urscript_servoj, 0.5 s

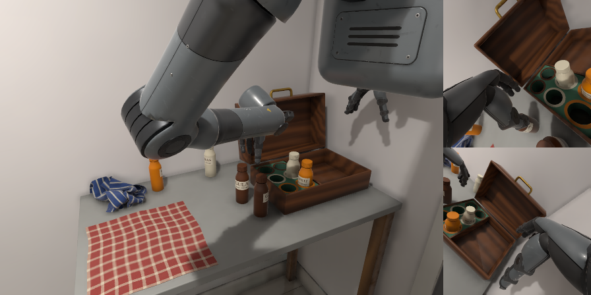R joints -43 21 15 142 32 -65 -3, 322 -390 270, 0 0 -100, 100 0 0, 96, tips 17 -13 122, 29 106 124, 6 107 125, -18 107 121. L joints 33 28 -75 99 7 -55 60, 476 -63 166, 0 -2 -100, -86 50 -1, 58, tips 17 -10 123, 27 -84 125, 6 -84 124, -16 -84 121. Torso joints 885. Camera -133 461 537, 77 -50 -40, -56 -83 -3
servoj([-0.7433, 0.3605, 0.2583, 2.4838, 0.5598, -1.1396, -0.0521]) # right
rq_move(0) # right
set_thumb([0.017, -0.013, 0.122]) # right
set_index([0.029, 0.106, 0.124]) # right
set_middle([0.006, 0.107, 0.125]) # right
set_ring([-0.018, 0.107, 0.121]) # right
servoj([0.5784, 0.4942, -1.3151, 1.7232, 0.1215, -0.9644, 1.0400]) # left
rq_move(101) # left
set_thumb([0.017, -0.010, 0.123]) # left
set_index([0.027, -0.084, 0.125]) # left
set_middle([0.006, -0.084, 0.124]) # left
set_ring([-0.016, -0.084, 0.121]) # left
set_torso([0.885])

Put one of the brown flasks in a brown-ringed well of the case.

servoj([0.5651, 0.5941, -1.2845, 1.7588, 0.1725, -0.9137, 0.9893]) # left
set_ring([-0.015, -0.083, 0.122]) # left
